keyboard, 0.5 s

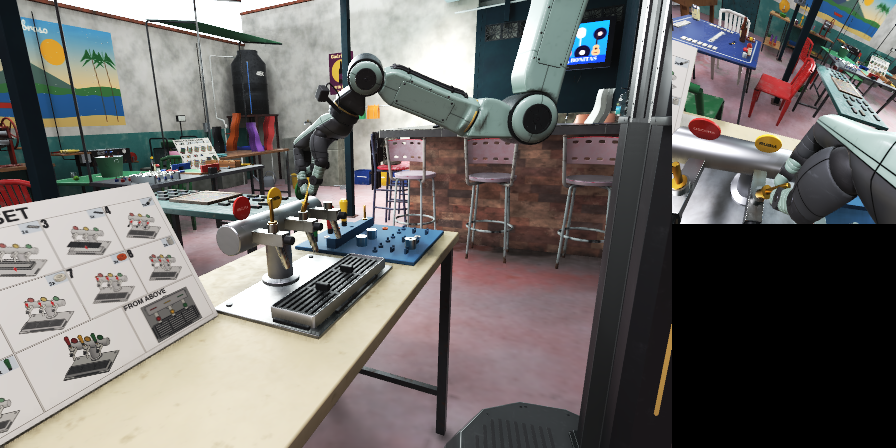R -66 138 856, -13 98 -17, -68 4 73, 0, tips 19 43 148, 22 65 151, 8 53 77, -14 51 68. Base. Camera 1149, -1 25 97, 100 4 0

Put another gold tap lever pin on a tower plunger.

> a12 r4 s10 i11 l12 ring 0 1 -2
